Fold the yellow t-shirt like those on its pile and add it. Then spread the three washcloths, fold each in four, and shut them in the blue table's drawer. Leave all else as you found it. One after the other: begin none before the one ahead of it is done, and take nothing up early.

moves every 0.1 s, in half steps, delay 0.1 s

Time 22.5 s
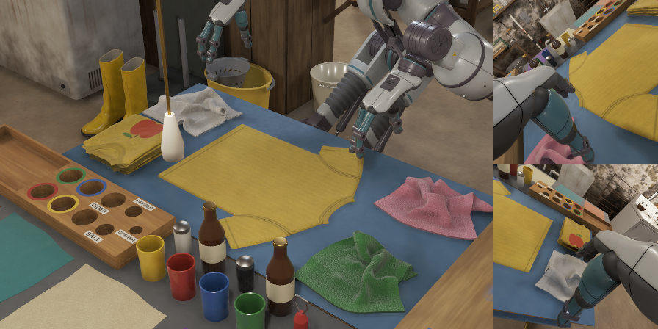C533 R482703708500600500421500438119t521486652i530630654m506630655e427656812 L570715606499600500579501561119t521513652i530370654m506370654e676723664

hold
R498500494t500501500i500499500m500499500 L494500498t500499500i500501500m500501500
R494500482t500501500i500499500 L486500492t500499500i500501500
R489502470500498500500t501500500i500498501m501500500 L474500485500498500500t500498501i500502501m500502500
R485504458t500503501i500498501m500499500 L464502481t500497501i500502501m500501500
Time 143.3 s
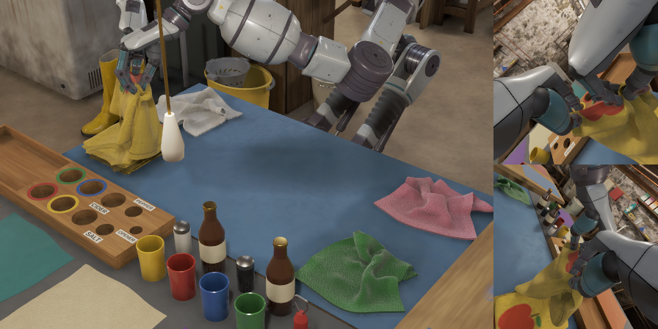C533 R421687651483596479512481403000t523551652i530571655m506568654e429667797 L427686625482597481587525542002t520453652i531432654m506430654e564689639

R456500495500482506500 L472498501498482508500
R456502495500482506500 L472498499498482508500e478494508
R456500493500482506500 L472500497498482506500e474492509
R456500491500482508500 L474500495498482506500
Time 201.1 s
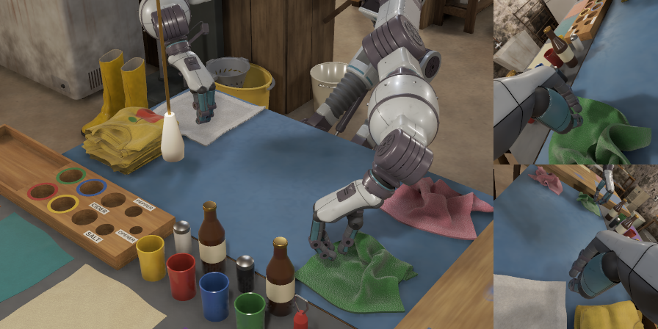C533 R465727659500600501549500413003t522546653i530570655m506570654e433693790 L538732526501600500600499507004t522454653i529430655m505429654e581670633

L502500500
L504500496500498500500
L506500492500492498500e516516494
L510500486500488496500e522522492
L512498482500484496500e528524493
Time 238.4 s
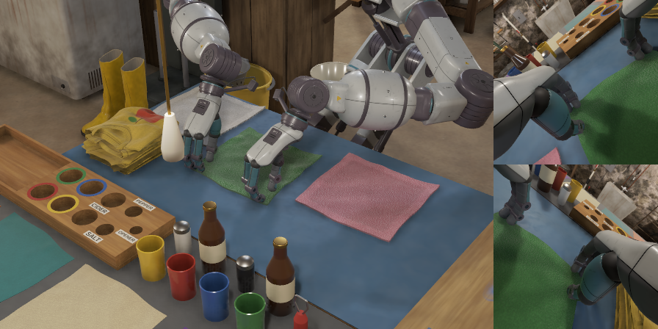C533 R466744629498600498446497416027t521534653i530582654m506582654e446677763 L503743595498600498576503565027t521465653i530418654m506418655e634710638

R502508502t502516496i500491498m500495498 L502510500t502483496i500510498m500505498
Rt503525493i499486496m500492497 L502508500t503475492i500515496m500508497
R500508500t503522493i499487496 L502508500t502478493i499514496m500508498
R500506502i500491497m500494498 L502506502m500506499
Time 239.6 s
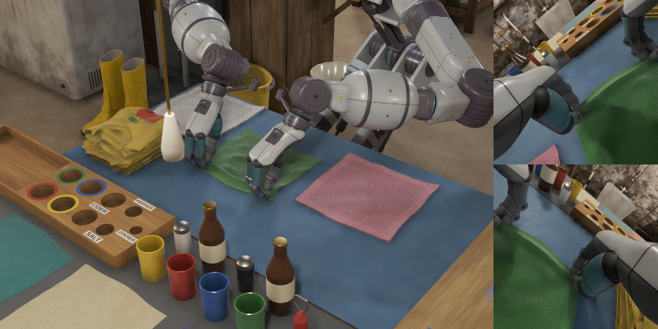C533 R467745631498600497446496416000t523553650i530573653m506570653e446677764 L504743596497600498576504565000t523447650i530427654m506429652e636709639

R500510502t501516494i499485495m500494498 Lt501484494
hold
Lm500505499
Ri500484495m500494498 Lt501484493i499516494
Rt501517493
Lt501483493m500505498
R500510500i499483494m501494498
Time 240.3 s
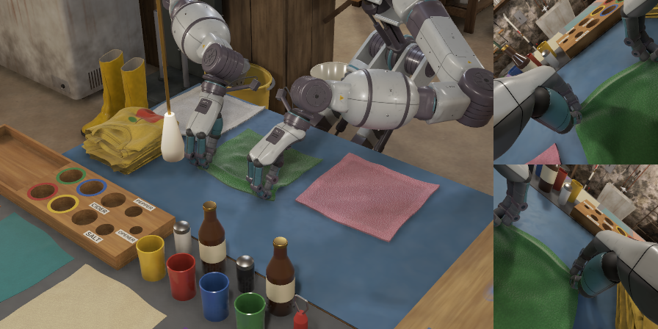C533 R468745631498600497446496416000t523553651i530572654m506568653e445677764 L504743596497600498576504565000t523447650i529427654m506431653e637709639

hold
Rt501518493 Lm501505498
Rt502519492m500494497
R498508502 L502508500
R500498502500500500500 L502498500500500500500t502483493
R502486504498500502500 L502488502498500500500
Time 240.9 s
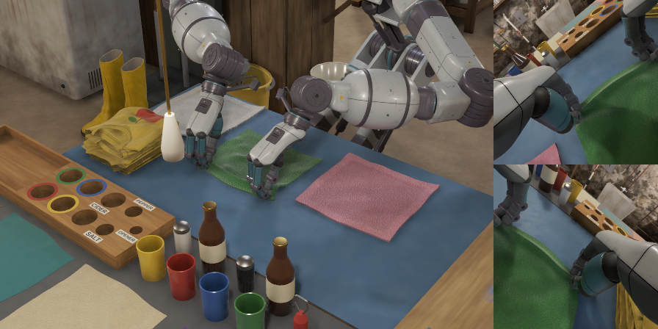C533 R468744631498600497446496416000t523552651i529572654m506568653e445677764 L505743596497600498576504565000t522447650i529427654m506431653e637709639

R504478506496500504500 L504478506494498502500
R506472508494500506500 L508470510494498504500i500517494
R508470510494500506500 L510468510494500506500
R510472512494500506500e494480508 L510470512492500506500
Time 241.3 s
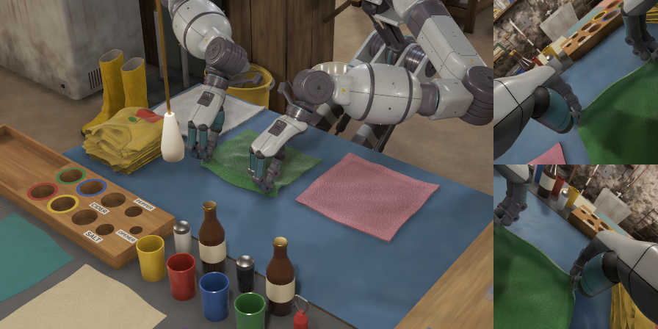C533 R469739632494600493446491416000t523552651i529572654m506567653e444675767 L506737598495600493575508566000t523447650i529428654m506431653e640707639

R512476514494500506500e492478514 L512472514492500506500t502482493m500506498
R512476516494500506500 L514474516494500506500
R514474516494500508500i500483493 L516474518494500506500
R516478518494500508500 L518478522494500506500t502481492i500518493
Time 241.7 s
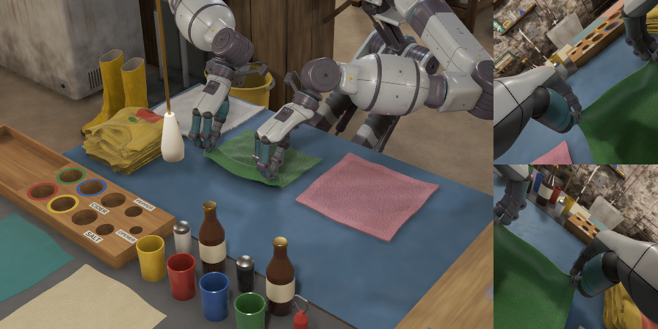C533 R471734635490599488447485417000t523552651i529572654m506567653e442672769 L508732601491599488574515565000t523447651i529427654m506432653e644704640

R518482520494500506500 L520478520492500508500
R518484522494500506500 L520482522492500508500m501506497
R518484522494500506500 L519484524494502506500
R520486522492500506500e494490512 L519486524494502506500
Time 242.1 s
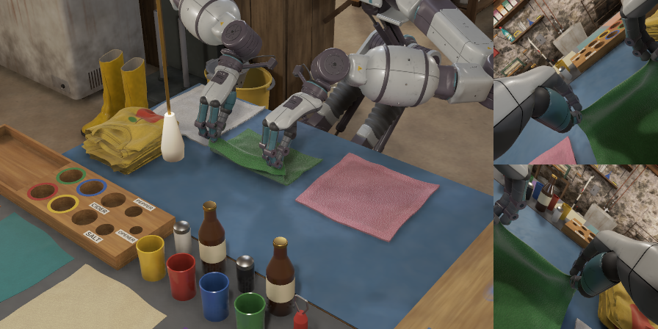C533 R475729640485597482448477418000t523552651i529572654m506567653e440670773 L512727606485597482574523564000t523447651i530427654m506433653e654698642

R519490524492500508500 L521490526494500506500
R521492526494500508500 L523492527494500506500
R521496526494500506500 L523496527494500508500
R521502524494502506500 L523500527492500508500
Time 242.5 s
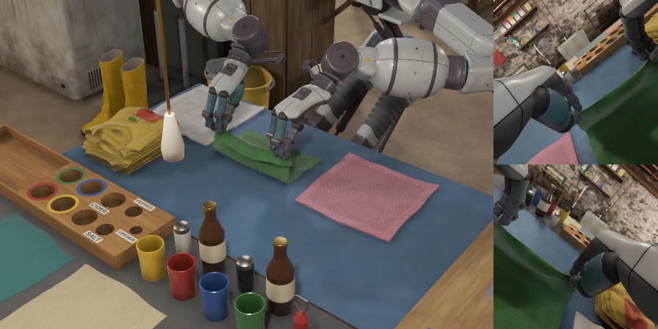C533 R479727645480595477449469420000t523553651i529572654m506567653e438669776 L517725611480595477572530562000t523447651i530427654m506433653e662692644

R521506524494500508500e498502504 L523504529492500506500i499518493
R521506524492500508500e496502508 L523508529494500506500
R519506524492500506500e496506508 L523508527494500508500
R519510524494500506500e498508504 L521508526494500508500
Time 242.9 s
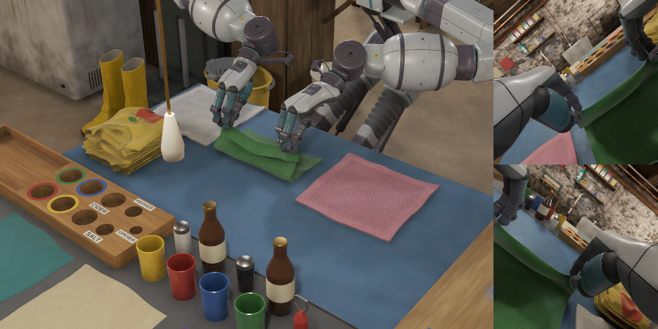C533 R483728651475592471450462422000t523553651i529572654m506567653e437670777 L521726617475592471570538560000t523447651i530427655m506433653e669683647

R519514524494500508500 L521514524492500506500
R518518522492500508500 L520520522492500506500
R518524520492500508500 L518524522494500508500
R516526518492500508500 L518526520494500508500
